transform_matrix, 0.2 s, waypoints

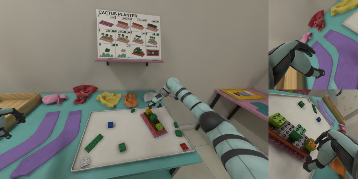R 626 -302 78, 0 0 -100, -1 100 0, 27, tips 14 12 90, 13 67 91, 5 37 62. L 522 336 186, 0 0 -100, -100 -8 0, 53, tips 13 -6 104, 18 -72 106, 3 -72 105. Base. Head -15 18. Camera 209 -23 504, 83 -24 -51, -25 -97 6
right matrix: -1.000 -0.006 -0.002 0.626 -0.006 1.000 0.000 -0.302 0.002 0.000 -1.000 0.078; gripper: 0.027; thumb: 0.014 0.012 0.090; index: 0.013 0.067 0.091; middle: 0.005 0.037 0.062
left matrix: 0.081 -0.997 0.001 0.522 -0.997 -0.081 0.000 0.336 0.000 -0.001 -1.000 0.186; gripper: 0.053; thumb: 0.013 -0.006 0.104; index: 0.018 -0.072 0.106; middle: 0.003 -0.072 0.105
base: 0.000 0.000 0.000
head: -0.257 0.310

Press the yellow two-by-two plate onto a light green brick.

right matrix: -1.000 -0.006 -0.002 0.627 -0.006 1.000 0.001 -0.298 0.002 0.001 -1.000 0.076; gripper: 0.015; thumb: 0.014 0.022 0.090; index: 0.014 0.056 0.091; middle: 0.005 0.037 0.063
left matrix: 0.082 -0.997 0.002 0.522 -0.997 -0.082 0.002 0.336 -0.002 -0.003 -1.000 0.186; gripper: 0.052; thumb: 0.013 -0.007 0.105
head: -0.257 0.311
